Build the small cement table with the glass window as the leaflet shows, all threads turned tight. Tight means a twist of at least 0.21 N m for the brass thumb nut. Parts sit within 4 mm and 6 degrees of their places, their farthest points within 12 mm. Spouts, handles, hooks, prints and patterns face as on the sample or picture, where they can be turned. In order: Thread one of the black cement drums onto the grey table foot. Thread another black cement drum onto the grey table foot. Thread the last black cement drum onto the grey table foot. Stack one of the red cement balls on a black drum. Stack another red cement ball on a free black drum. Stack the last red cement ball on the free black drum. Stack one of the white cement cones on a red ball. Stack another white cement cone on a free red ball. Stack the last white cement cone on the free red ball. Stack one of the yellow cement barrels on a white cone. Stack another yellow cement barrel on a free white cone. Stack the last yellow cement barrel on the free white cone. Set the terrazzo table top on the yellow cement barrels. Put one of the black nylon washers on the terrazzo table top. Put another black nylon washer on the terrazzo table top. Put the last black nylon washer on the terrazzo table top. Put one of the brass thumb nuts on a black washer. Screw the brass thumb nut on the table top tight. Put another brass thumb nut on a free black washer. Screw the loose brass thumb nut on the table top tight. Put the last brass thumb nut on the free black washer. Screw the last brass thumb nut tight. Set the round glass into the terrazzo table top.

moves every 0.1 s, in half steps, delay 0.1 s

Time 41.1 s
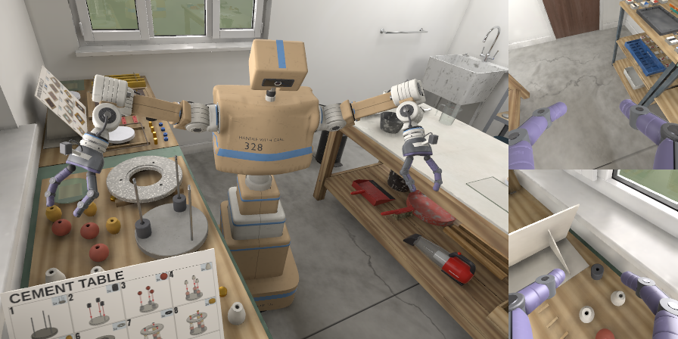C536 R402634378473564428406500535064t500459646i500540647e404607474 L643633420512564424401500484060t500538646i500462646e660599518

B533507501
B527506500
B520505500
B512503500
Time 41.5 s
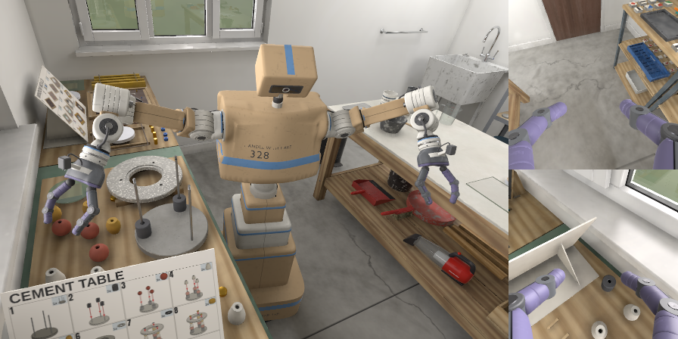C536 R407634367473564428406500535064t500459646i500540647e408607463 L647633409512564424401500484060t500538646i500462646e665599507

hold
hold
hold
hold
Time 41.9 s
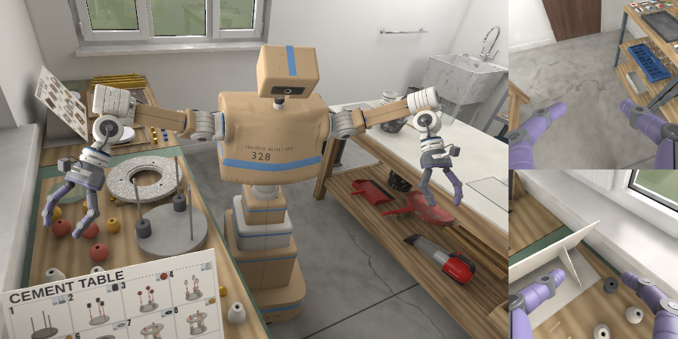C536 R407633367473564428406500535064t500459646i500540647e409607462 L648633409512564424401500484060t500538646i500462646e665599506

hold
hold
hold
R493506500
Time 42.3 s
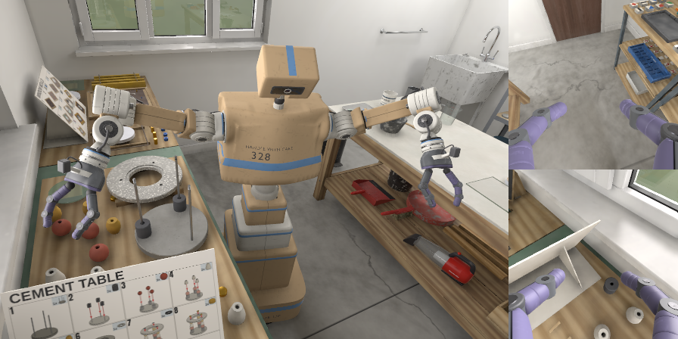C536 R407634366473564428406500535064t500459646i500540647e409607462 L648633408512564424401500484060t500538646i500462646e665599506

R484520495e497504502
R469540485500498500500
R457558479500496500500
R450578477502496499500
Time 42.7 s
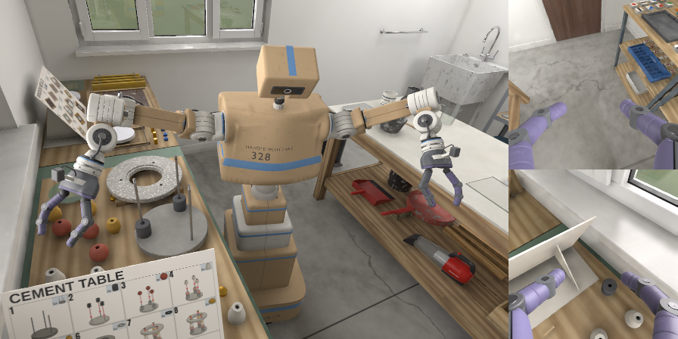C536 R401642363474565428406500534064t500459646i500540647e407611462 L648633408512564424401500484060t500538646i500462646e665599506

R449588478
R460596483
R474600492500502500500
R485606506500506500500
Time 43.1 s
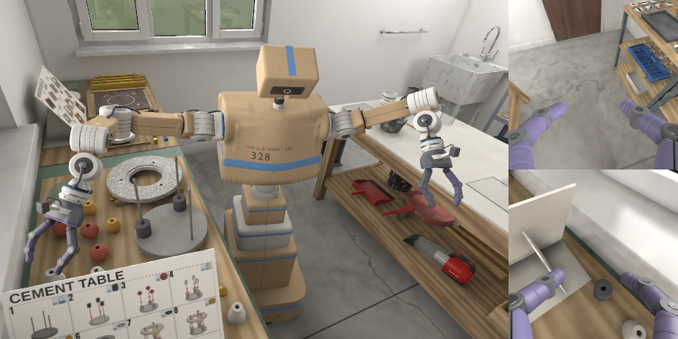C536 R393663359475566429406500533064t500459646i500540647e404620462 L648633408512564424401500484060t500538646i500462646e665599506

R488602514497508500500
R477588510496504501500
R463574500
R469554495498496501500
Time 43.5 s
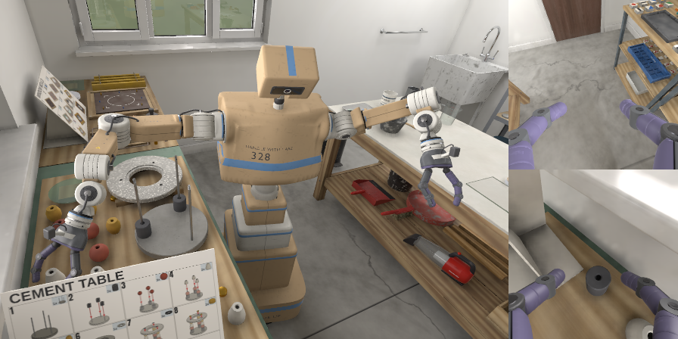C536 R387683360472565429407500537064t500459646i500540647e401629464 L648633408512564424401500484060t500538646i500462646e665599506

R482532496
R494512499
hold
hold
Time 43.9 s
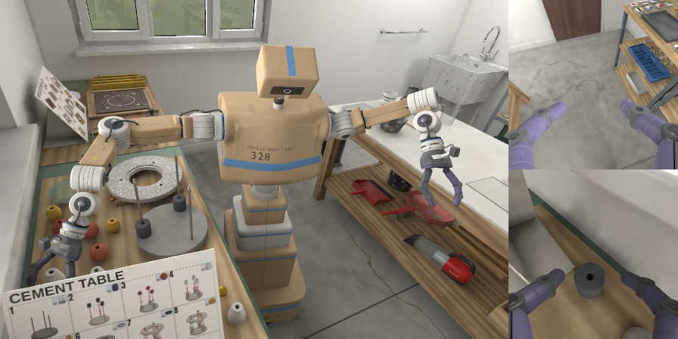C536 R385687359473565429406500535064t500459646i500540647e401630464 L648633408512564424401500484060t500538646i500462646e665599506

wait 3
R501494502
hold
hold
R502496503
hold
R501502502
R502510499
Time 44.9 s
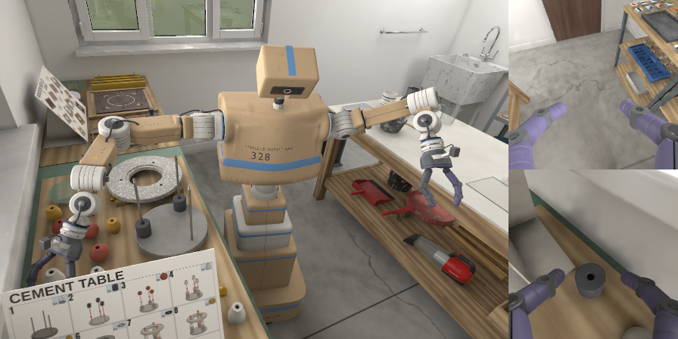C536 R385687359473565429406500535064t500459646i500540647e401630463 L648633408512564424401500484060t500538646i500462646e665599506

R502522493
R502536489
R502540489
R498540491
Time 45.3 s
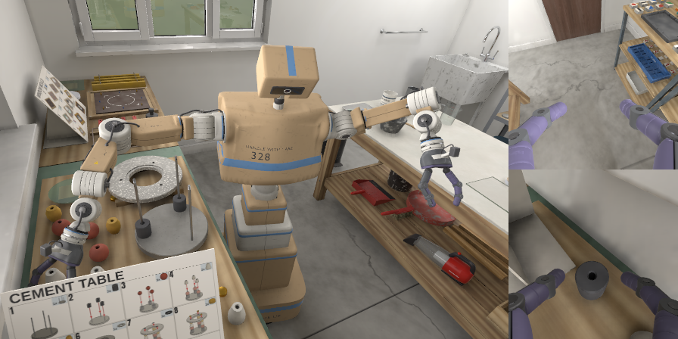C536 R385694356473565429406500535064t500459646i500540647e403632460 L648633408512564424401500484060t500538646i500462646e665599506

R498532491
R498524494
R500514497
R500504500
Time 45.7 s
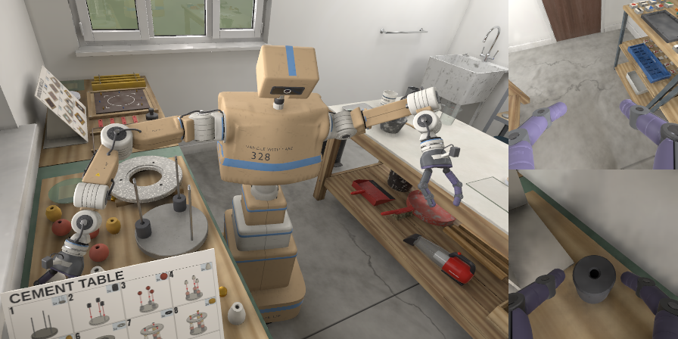C536 R385701354473565429406500535064t500459646i500540647e405634457 L648633408512564424401500484060t500538646i500462646e665599506

hold
hold
Rt500505500i500495500
hold
Rt500505500i500495500
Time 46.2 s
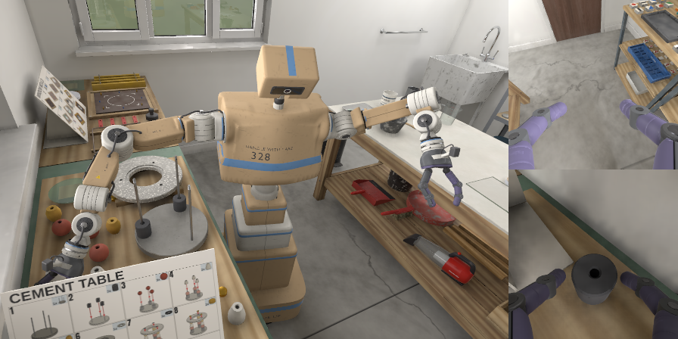C536 R385702354473565429406500535057t500463646i500537647e405634456 L648633408512564424401500484060t500538646i500462646e665599506

Rt500505500i500495500
Rt500505500i500495500
Rt500505500i500495500
Rt500505500i500495500
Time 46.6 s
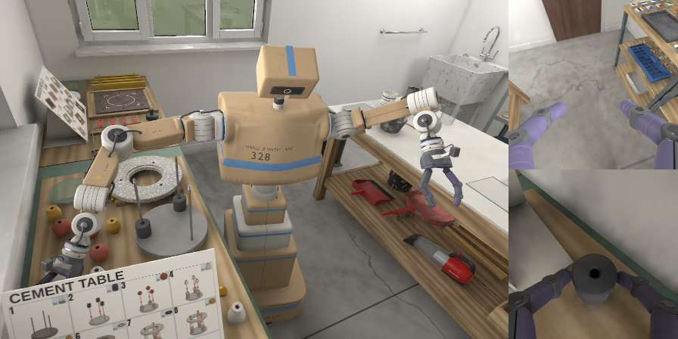C536 R385701354473565429406500535046t500469646i500531647e405634456 L648633408512564424401500484060t500538646i500462646e665599506

Rt500505500i500495500
Rt500504499i500494499
Rt500512497i500482495
Rt500520493i500470489
Rt500522492i500467487
Rt500523492i500467487
hold
Rt500522493
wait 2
R506484505
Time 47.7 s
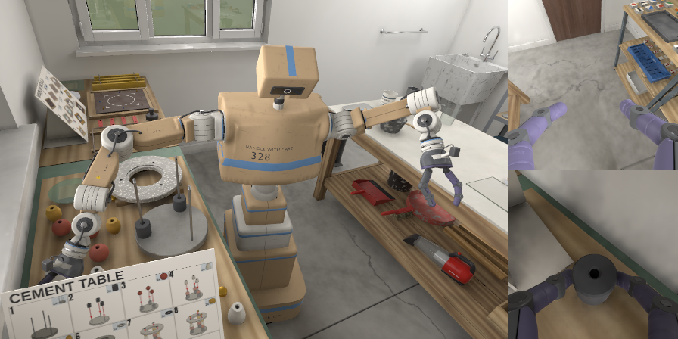C536 R385702354473565429406500535041t500472646i500529646e405634456 L648633408512564424401500484060t500538646i500462646e665599506

R518470507500496500500
R540452510498494501500
R561438515497492500500
R578430517499490498500
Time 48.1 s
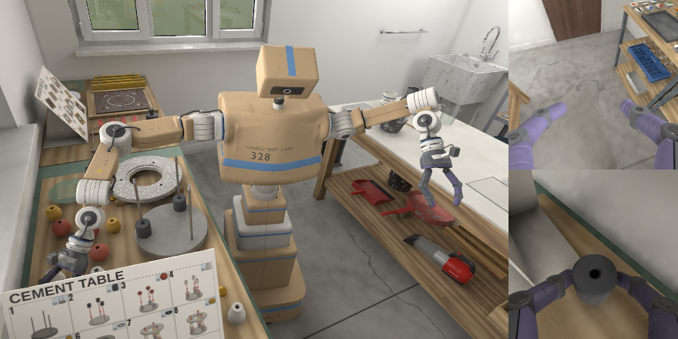C536 R392693356476564427405500532041t500472646i500529646e403631461 L648633408512564424401500484060t500538646i500462646e665599506

R587428520502488499500
R594428522500488500500
R594430522500488500500
R593430525500488500500
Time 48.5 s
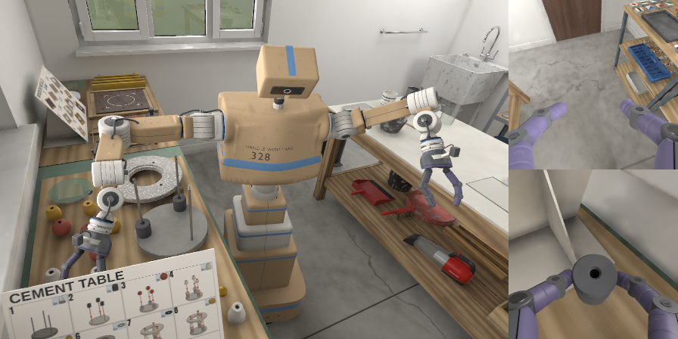C536 R411679360482564425403500524041t500472646i500529646e402628463 L648633408512564424401500484060t500538646i500462646e665599506

R593430525500488500500
R593430525500488500500
R592432526502488499500
R593432528502488499500e528452474
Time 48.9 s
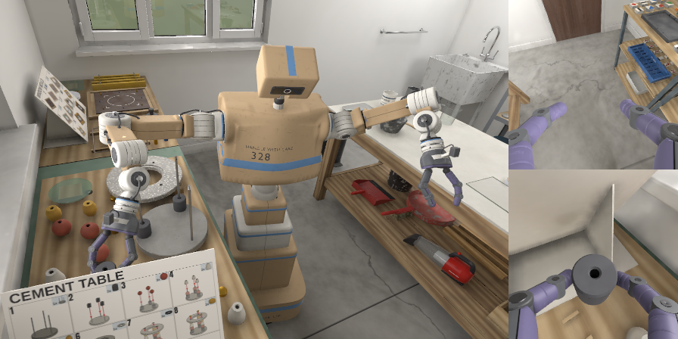C536 R430666365489564424401500515041t500472646i500529646e404622460 L648633408512564424401500484060t500538646i500462646e665599506

R594432530502488499500e534442475
R595430531500488500500
R595434531501488502500e544432479
R596436528503486500500e550420487
